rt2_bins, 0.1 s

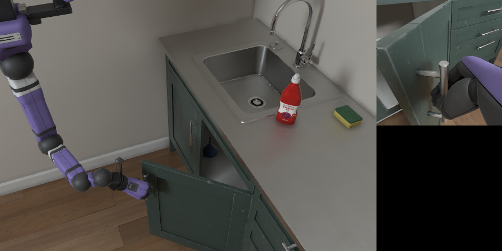R 366 -305 617, 48 41 -77, 65 -76 0, 0, tips 15 45 120, 22 51 120, 4 52 123, -14 52 120, -28 63 108. Base. Camera 145 -1265 1886, 29 67 -68, 92 -38 1

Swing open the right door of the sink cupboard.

0 117 112 128 128 128 129 255 128 128 128 128 128 128 128 128 128 128 128 128 128 128 128 128 128 128
